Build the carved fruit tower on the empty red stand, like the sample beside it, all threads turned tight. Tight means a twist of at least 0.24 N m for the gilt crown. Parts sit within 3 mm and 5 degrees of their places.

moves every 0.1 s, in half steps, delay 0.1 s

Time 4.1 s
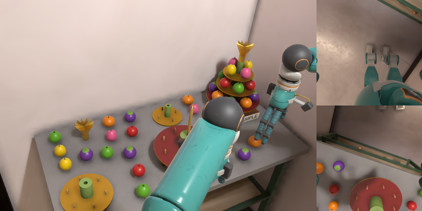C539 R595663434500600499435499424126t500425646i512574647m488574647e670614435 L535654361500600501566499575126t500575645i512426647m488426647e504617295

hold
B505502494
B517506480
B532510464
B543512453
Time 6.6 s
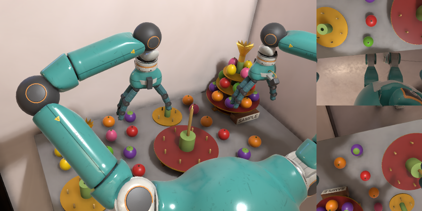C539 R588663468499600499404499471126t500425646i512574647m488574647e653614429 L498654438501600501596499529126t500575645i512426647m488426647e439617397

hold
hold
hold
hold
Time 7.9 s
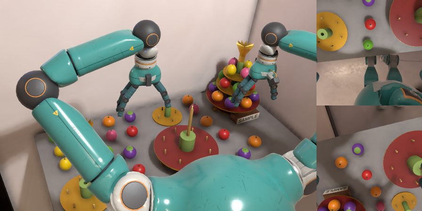C539 R590663469499600500404499472126t500425646i512574647m488574647e652615428 L498654440500600501596499527126t500575645i512426647m488426647e436617402

R524502509503492500500e516506488
R530504510504490502500e520512487
R535508513504488502500e525514486
R538510514504486502500e526516488
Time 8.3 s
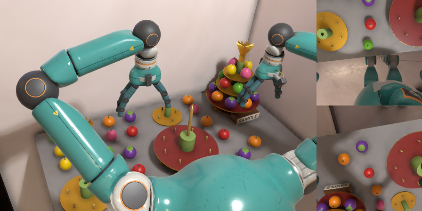C539 R595664471498600502406499465126t500425646i512574647m488574647e656616425 L498654440500600501596499527126t500575645i512426647m488426647e436617402

R540512513504482502500e528520487
R540516513504480502500e529524488
R540520513504476502500e528526491
R537524512501474502500e528528494
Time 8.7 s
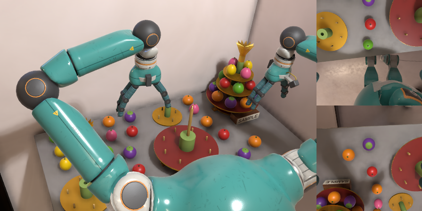C539 R604667474495600505412498453126t500425646i512574647m488574647e662621423 L498654440500600501596499527126t500575645i512426647m488426647e436617402

R534528512501470502500e528532497
R531532511502468503500e527536499
R524536512502466503500e525536503
R517540509501462502500e522536509
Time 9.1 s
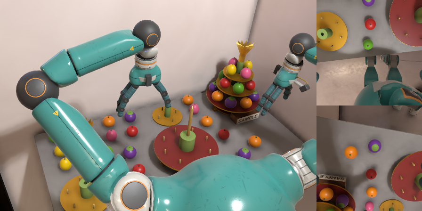C539 R611673476491599505424497435126t500425646i512574647m488574647e669629422 L498654440500600501596499527126t500575645i512426647m488426647e436617402

R510542507501458502500e518538514
R503542508501456502500e515538519
R498544507502454499500e511536524
R492542506502452499500e508534527
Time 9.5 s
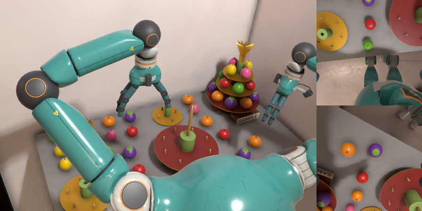C539 R614682478488599503448497414126t500425646i512574647m488574647e673637425 L498654440500600501596499527126t500575645i512426647m488426647e436617402

R486540505502452499500e503530528
R482538503502450499500e500526530
R480536503503450498500e496520531
R478532501502452496500
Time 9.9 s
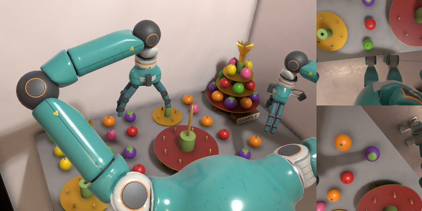C539 R611691479488599500483498401126t500425646i512574647m488574647e674644431 L498654440500600501596499527126t500575645i512426647m488426647e436617402

R477530500502454496500
R479526499504454495500
R480522497504456495500
R482518499502460493500e487500522
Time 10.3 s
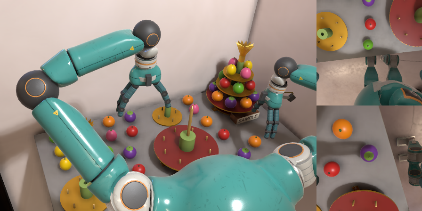C539 R606698479491600499520501402126t500425646i512574647m488574647e672646437 L498654440500600501596499527126t500575645i512426647m488426647e436617402

R484516499502464493500e486494521
R483514498502462493500e487494520
R486512498504468495500e488492514
R492510499502476496500
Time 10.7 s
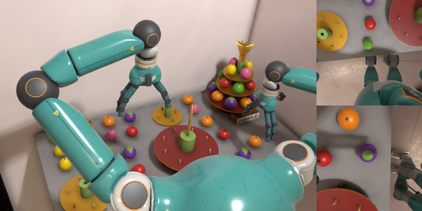C539 R603701479496600499547501412126t500425646i512574647m488574647e669646442 L498654440500600501596499527126t500575645i512426647m488426647e436617402

R494506499502480496500
R494506499500484497500
R496502501500490497500
hold
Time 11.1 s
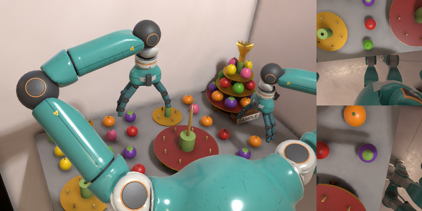C539 R601703479499600500561500421126t500425646i512574647m488574647e668646445 L498654440500600501596499527126t500575645i512426647m488426647e436617402

R500500500
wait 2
Rt500501500i500499500m500499500 L498502501t500499500i500501500m500501500
R500504500500498500500t500509500i500491500m500491500 L488516507500502500500t500491500i500509500m500509500
R499510498t500512500i500488500m500488500 L472534513500506500500t500488500i500512500m500512500
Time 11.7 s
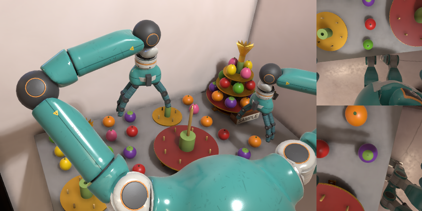C539 R601703479500600500562500422126t500426646i512573647m488573647e667646445 L498655440500600501596499527126t500574646i512427647m488427647e436618402

R499514498500498500500t500511499i500489499m500489499 L459550522500508500500t500489500i500511500m500511500
R497516500t500508499i500490499m500490499 L449560526500510500500t500492500i500511500m500511500
R498516501500498500500t500506500i500489500m500489500 L446566528500510500500t500494500i500511500m500511500
R500518500t500506500i500488500m500488500 L445570530500510500500t500494500i500511500m500511500
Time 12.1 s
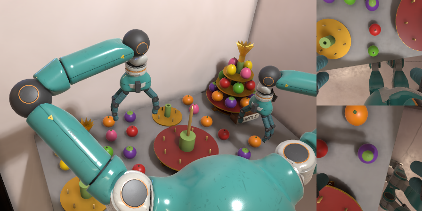C539 R601706479500600500563500423102t500439645i512559647m488559647e667646445 L490664445500600501598499522104t500561646i512441647m488441647e431624401

R500520500500496500500t500506500i500488500m500488500 L445570530500512500500t500494500i500511500m500511500e473532485
R499522498t500507500i500488500m500488500 L445570530501512502500t500493500i500511500m500511500
R497524500500496500500t500508500i500495500m500495500 L443570528501512502500t500492500i500509500m500509500
R497526500t500509500i500495500m500495500 L443570528500512500500t500492500i500505500m500505500
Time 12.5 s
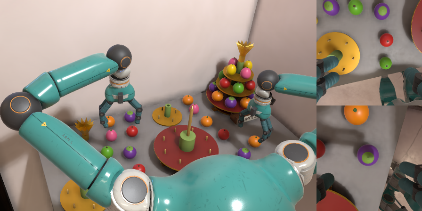C539 R600710479500600500565500424081t500447646i512544646m488544646e667647446 L477680451500600501599500514082t500554646i512455647m488455647e425632399

R499526498498496501500t500509500 L443568531502510499500t500491500i500503500m500503500
R498526501t500501500i500497500m500497500 L443568531502510499500t500500499i500501500m500501500
R498524501500498500500t500511499i500488499m500488499 L445570530501510502500t500495499i500508499m500508499
R500522500500498500500t500502500i500498500m500498500 L445570530501512502500t500498500i500501500m500501500
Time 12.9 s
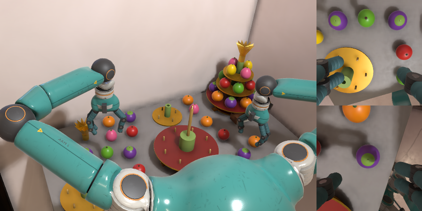C539 R600717479500600499567500426067t500456646i512539647m488539647e667648447 L463697459501600500600499504069t500546646i512460647m488460647e420642397

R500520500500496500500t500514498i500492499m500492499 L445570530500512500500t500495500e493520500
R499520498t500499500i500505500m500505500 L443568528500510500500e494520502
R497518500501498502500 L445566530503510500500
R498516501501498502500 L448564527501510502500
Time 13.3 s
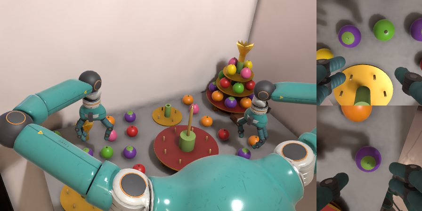C539 R600721479500600499568500427051t500465645i512533646m488533646e667649448 L452710465501600500600499497063t500541645i512461647m488461647e419645398

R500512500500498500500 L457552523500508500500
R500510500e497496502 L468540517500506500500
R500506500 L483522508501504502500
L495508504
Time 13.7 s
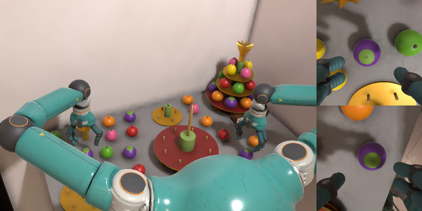C539 R600724479499600499569500428062t500460645i512539646m488539646e666649448 L443722470501600500600499490063t500541645i512461647m488461647e418651400

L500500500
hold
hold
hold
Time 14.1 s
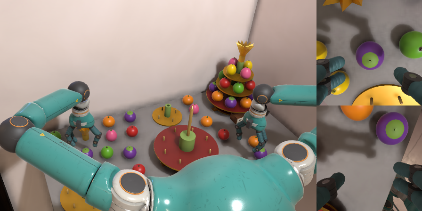C539 R600724479499600500569500428062t500460645i512539646m488539646e666649448 L442723471500600501599500490063t500541645i512461647m488461647e418651400

hold
R525500503500490500500
R552500506500482500500
R576500507500476500500
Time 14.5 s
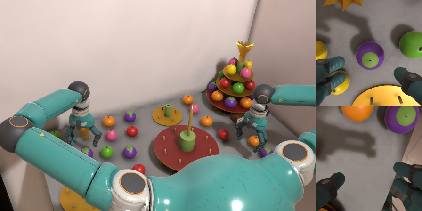C539 R601724479499600500571500430062t500460645i512539646m488539646e667649447 L442723471500600501599500490063t500541645i512461647m488461647e418651400

R587500512500472500500
R578500511500476500500
R560500507500480500500
R535500503
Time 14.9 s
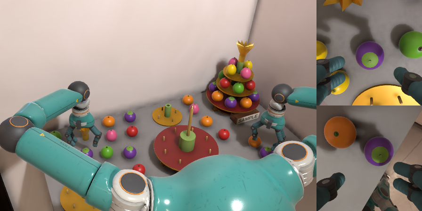C539 R618724481499600500583501444062t500460645i512539646m488539646e674648434 L442723470500600501599500490063t500541645i512461647m488461647e418651400

hold
hold
hold
R500522503
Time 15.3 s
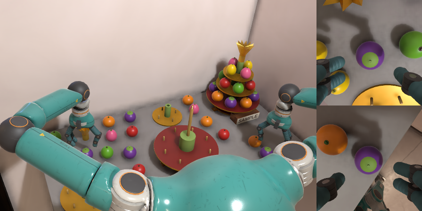C539 R623724481499600500586501448062t500460645i512539646m488539646e676648431 L442723470500600501599500490063t500541645i512461647m488461647e418651400

R501546504500498500500
R501556502
R500552500t500504500i500496500m500496500
R500542500t500505500i500495500m500495500
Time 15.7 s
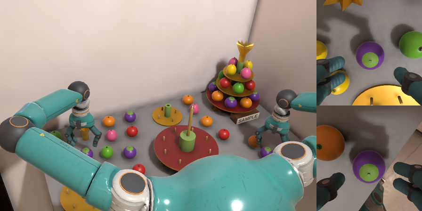C539 R623732482499600499586501449062t500460645i512539646m488539646e675649433 L442723471500600501599500490063t500541645i512461647m488461647e418651400

R500530500t500505500
R499516498t500505500i500495500m500495500
Rt500505500i500495500m500495500
R500500500i500497500m500497500
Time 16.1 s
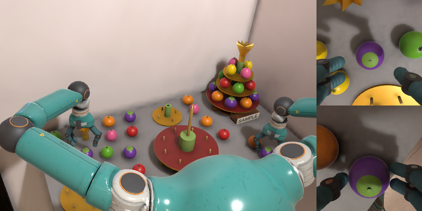C539 R623739482499600500586501449052t500465645i512534646m488534646e674650436 L442723471500600501599500490063t500541645i512461647m488461647e418651400

R500496500t500515496i500489498m500489498
R500486500t500527491i500480495m500480495
R498474501t500527490i500479494m500479494
R486464498t500525492i500479495m500480495
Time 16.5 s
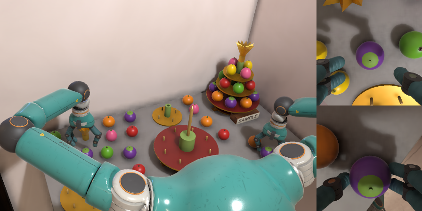C539 R623737482499600500586501449046t500469645i512532646m488531646e674650435 L442723471500600501599500490063t500541645i512461647m488461647e418651400

R471458495t500521494i500481496m500482496
R447458490t500519495i500483496m500484496
R425462484t500518496i500484497m500485497
R413464481t500517496i500485497m500486497
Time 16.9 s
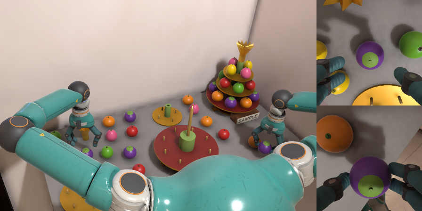C539 R616729481499600500586501449045t500469645i512531646m488531646e673649436 L442723470500600501599500490063t500541645i512461647m488461647e418651400

R407462480t500516496i500486497m500487497e459494562
R404464480t500516496i500488497m500488497e448488567
R401466480t500515497m500489498
R400468478t500514497i500489498
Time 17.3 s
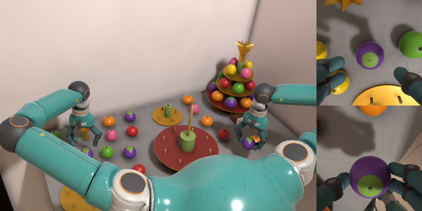C539 R596721476499600500586501449046t500468645i512531646m488531646e665648450 L442723471500600501599500490063t500541645i512461647m488461647e418651400

R401466480
R403466481m500490498
R407468480t500513497e414480553
R422474484i500490498e428478537
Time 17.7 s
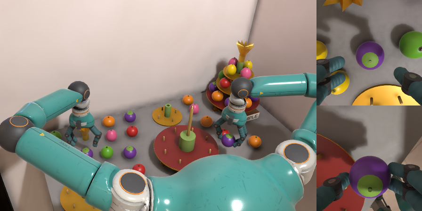C539 R575713472500600499586500449046t500468645i512531646m488531646e649646465 L442723471500600501599500490063t500541645i512461647m488461647e418651400

R440480488
R468490494
hold
R500500500
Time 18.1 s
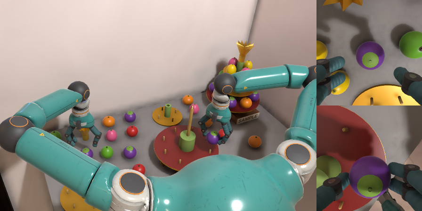C539 R562709469500600499586500449046t500468645i512531646m488531646e636643471 L442723470500600501599500490063t500541645i512461647m488461647e418651400

hold
R500504500 L500504500
R500522500 L501524502
R500542500 L502544503
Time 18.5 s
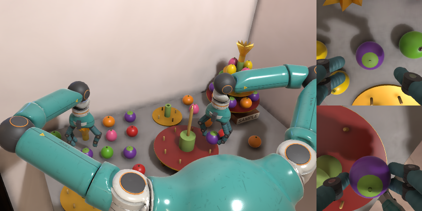C539 R562709469499600499586500449046t500468645i512531646m488531646e636643471 L442724471500600501599500490063t500541645i512461647m488461647e418651400

R499552498 L502554503
R500548500t500510498i500492499m500493499 L501552502t500496500i500504500m500504500
R500538500t500503500i500497500m500498500 L500542500t500495500i500505500m500505500
R502528499t500499500i500501500m500501500 L502528499t500495500i500505500m500505500
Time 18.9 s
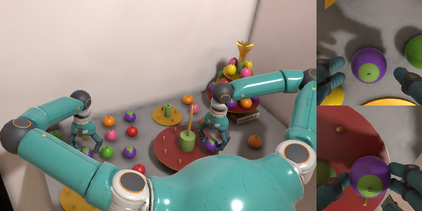C539 R561719469499600499586500449046t500468645i512531646m488531646e635648473 L442734471500600501599500490061t500540645i512462647m488462647e418656403

R500514500t500498500i500502500m500502500 L502514499t500495500i500505500m500505500
Rt500497500i500503500m500503500 L500504500t500495500i500505500m500505500
R500500500t500496500i500504500m500504500 Lt500496499i500504499m500504499
R500498500t500496500i500504500m500504500 L500498500t500487497i500510498m500510498
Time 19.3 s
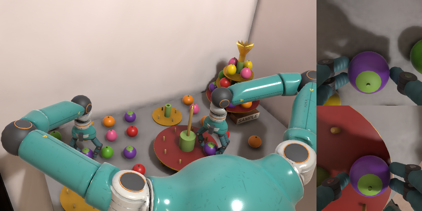C539 R562723469499600499586500449051t500465646i512534647m488533647e635650474 L442738471500600501599500490050t500534646i512467647m488467647e418657403

R500488500t500497500 L500488500t500479494i500516496m500516496e500488497
R500474500i500502500m500502500 L501472502t500479494i500516496m500516496
R504460502 L507456502m500516496
R515456506t500498500i500502500m500503500 L517448502t500483496i500514497m500515497
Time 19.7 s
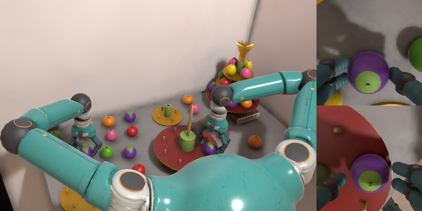C539 R561720469499600499586500449058t500462646i512537647m488537647e635648473 L443735471500600501599500490046t500532645i512469646m488469646e418655403

R540464523 L544442509t500484496i500513497m500513497
R563480537 L572448515t500485497i500512498
R582498545 L591458521t500486497m500512498e528480544
R588510549e569506452 L601466521i500511498m500511498e537482552
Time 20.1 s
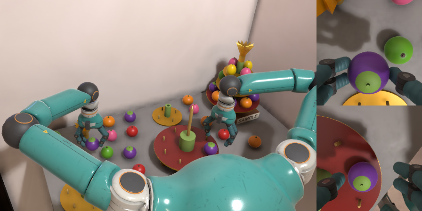C539 R570713474499600499586500449062t500460646i512539647m488539646e644646468 L452724473500600501599500490046t500532645i512469646m488469646e420651406

R589518548e562506450 L604472521t500487497e539482558
R588520549e555508453 L605474523i500510498m500510498
R589524548e547510456 L605478523499500498500t500488497
R588526549 L605478523i500509498
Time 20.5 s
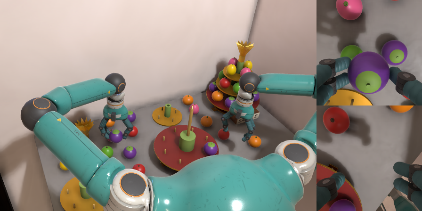C539 R589716484499600499586501449062t500460646i512539647m488539646e658648457 L475717477500600501599500490046t500532645i512469647m488469647e429647418

R586526547 L607480522
R582524545 L606480520
R569518538 L604478521502500499500
R553514530 L600480522
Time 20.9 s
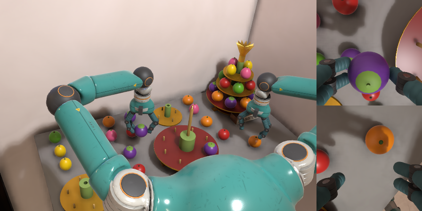C539 R608722495498600499586501449062t500460646i512539647m488539646e666650449 L498712482500600500599500489046t500532645i512469647m488469647e443646431

R528508517 L585484519e569488538
R508504504 L562490513
L533494507
L511498502
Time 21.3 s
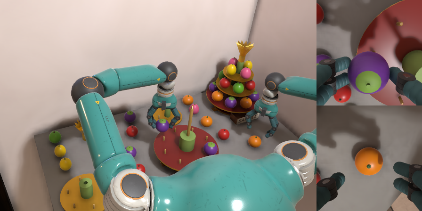C539 R615724499498600500586501449062t500460646i512539647m488539646e667650447 L517709485500600501599500490046t500532645i512469647m488469647e458644439

hold
hold
R500522500 L498522501
R500546500 L498544501
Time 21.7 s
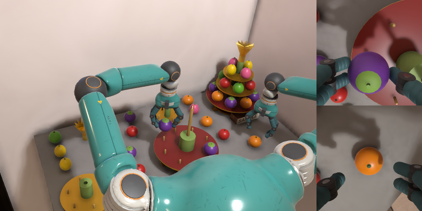C539 R615724499499600500586501449062t500460646i512539647m488539646e667650447 L519708486501600501599499490046t500532645i512469647m488469647e459644440

R498558501 L500554500
R498554501t500504500i500496500m500496500 L500548500t500491498i500507499m500507499
R500542500t500505500i500495500m500495500 L499540498t500497500i500502500m500502500
R502528499500502500500t500505500i500495500m500495500 L499526498t500501500i500499500m500499500
